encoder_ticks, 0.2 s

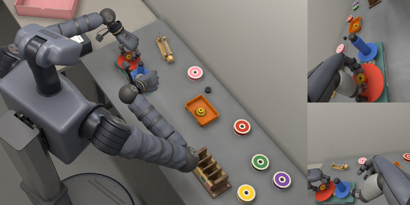R joints 36 36 -66 137 -3 -89 125, 453 -44 239, 41 60 -69, 83 -55 1, 22, tips 15 21 124, 15 72 125, 6 43 74, -10 40 66, -21 39 60. L joints 47 31 -50 72 83 -68 -59, 574 147 90, 1 0 -100, -17 99 0, 26, tips 15 -25 125, 24 -66 125, 6 -67 126, -10 -43 56, -22 -42 51. Torso joints 816. Base. Camera -386 -749 1732, 43 33 -84, 62 -79 0
2456,2457,1293,3610,2011,1036,3465,22,15,21,124,15,72,125,6,43,74,-10,40,66,-21,39,60,2577,2404,1477,2870,2989,1271,1381,26,15,-25,125,24,-66,125,6,-67,126,-10,-43,56,-22,-42,51,816,0,0,2048

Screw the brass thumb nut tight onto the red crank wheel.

2455,2458,1294,3610,2012,1037,3465,22,15,21,124,15,72,125,6,44,74,-10,40,66,-21,39,60,2582,2389,1471,2861,2980,1273,1388,34,15,-20,124,24,-71,125,6,-72,125,-10,-42,58,-22,-41,51,816,0,0,2048
